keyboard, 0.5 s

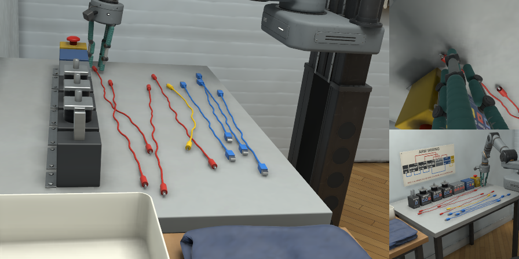R -259 470 1652, -11 99 -4, 96 12 27, 32. Base. Camera 495, 4 37 93, 99 -10 0

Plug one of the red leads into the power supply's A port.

> f6 x19
